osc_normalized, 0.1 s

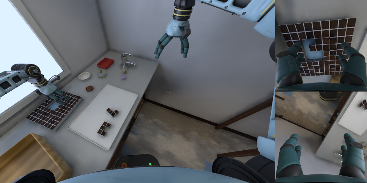R 539 -181 1135, 0 0 -100, 0 100 0, 112, tips 19 -66 131, 19 66 131, -19 66 131, -19 -66 131. L 500 488 869, 0 0 -100, -47 -88 0, 100, tips 19 58 131, 19 -58 131, -19 -58 131, -19 58 131. Base. Camera 129 -3 1367, 62 -4 -78, -5 -100 0

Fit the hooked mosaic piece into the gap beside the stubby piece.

[0.000, 0.000, 0.000, 0.000, 0.000, 0.000, -1.00, 0.000, 0.000, 0.000, 0.000, 0.000, 0.000, 0.000, 0.000, 0.000, 0.000, 0.000, 0.000, -0.020, -0.093, 0.029, 0.001, 0.001, 0.139, -0.35, 0.000, 0.000, 0.000, 0.000, 0.000, 0.000, 0.000, 0.000, 0.000, 0.000, 0.000, 0.000, 0.000, 0.000, 0.000]
